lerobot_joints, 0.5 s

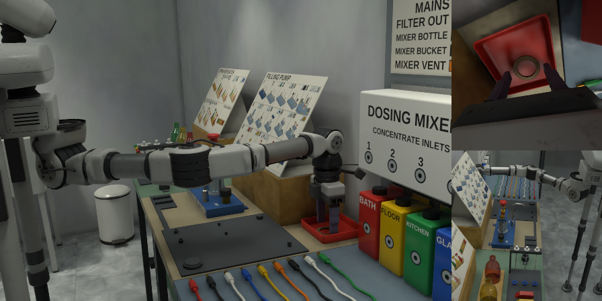R joints 45 92 -90 56 -88 91 -163, 880 -193 26, 1 0 -100, -11 -99 0, 67. Torso joints 549. Base. Camera 315 -1135 485, 29 93 -23, 95 -31 -5
{"j1.pos": 45.1, "j2.pos": 92.5, "j3.pos": -90.0, "j4.pos": 56.4, "j5.pos": -88.0, "j6.pos": 91.0, "j7.pos": -162.5, "grip.pos": 61, "t1.pos": 548.6, "forward.pos": 0.0, "left.pos": 0.0, "turn_left.pos": 0.0}

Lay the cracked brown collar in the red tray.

{"j1.pos": 51.1, "j2.pos": 99.8, "j3.pos": -85.2, "j4.pos": 65.7, "j5.pos": -83.0, "j6.pos": 97.8, "j7.pos": -158.4, "grip.pos": 97, "t1.pos": 548.5, "forward.pos": 0.0, "left.pos": 0.0, "turn_left.pos": 0.0}
